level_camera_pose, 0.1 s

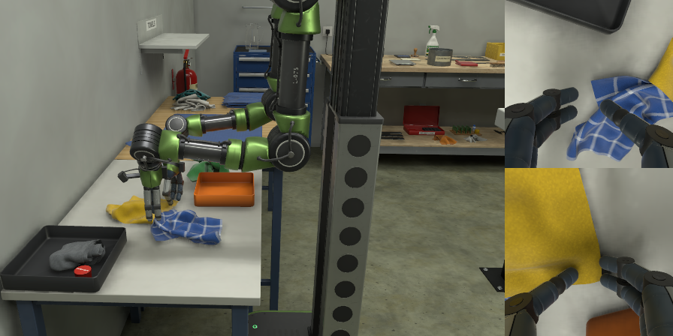R -260 669 1407, 0 100 0, 23 0 97, 23, tips 0 -20 145, 12 20 146, -12 20 147. L -263 584 1139, 0 100 0, -17 0 99, 24, tips 0 21 145, 12 -20 146, -12 -20 146. Base. Camera 686, 0 37 93, 100 -1 0
R435667602500600500523500597023t500500500i500500500m500500500 L434646535500600500483500599024t500500500i500500500m500500500 B500500500

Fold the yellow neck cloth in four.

R435668602500600500523500597024t500499500m500501500
